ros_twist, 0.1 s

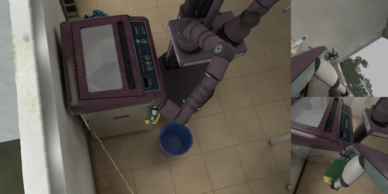R 467 -485 993, 21 -33 -92, -89 33 -32, 71, tips 16 -1 140, 21 84 140, 4 86 140, -12 89 136, -28 82 121. L 489 78 1555, 0 -99 10, -100 0 -1, 114, tips 15 24 137, 21 -109 141, 4 -109 141, -13 -110 136, -28 -111 118. Camera 830 -706 2386, -32 14 -94, 23 97 7

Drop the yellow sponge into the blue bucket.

right_twist: {linear: {x: 0.070, y: 0.091, z: -0.205}, angular: {x: 0.19, y: -0.19, z: -0.02}}
right_gripper: {position: 0.056}
right_thumb: {thumb_x: 0.000, thumb_y: 0.000, thumb_z: 0.000}
right_index: {index_x: 0.000, index_y: 0.000, index_z: 0.000}
right_middle: {middle_x: 0.000, middle_y: 0.000, middle_z: 0.000}
right_ring: {ring_x: 0.000, ring_y: 0.000, ring_z: 0.000}
right_little: {little_x: 0.000, little_y: 0.000, little_z: 0.000}
left_twist: {linear: {x: 0.000, y: 0.000, z: 0.000}, angular: {x: 0.00, y: 0.00, z: 0.00}}
left_gripper: {position: 0.114}
left_thumb: {thumb_x: 0.000, thumb_y: 0.000, thumb_z: 0.000}
left_index: {index_x: 0.000, index_y: 0.000, index_z: 0.000}
left_middle: {middle_x: 0.000, middle_y: 0.000, middle_z: 0.000}
left_ring: {ring_x: 0.000, ring_y: 0.000, ring_z: 0.000}
left_little: {little_x: 0.000, little_y: 0.000, little_z: 0.000}
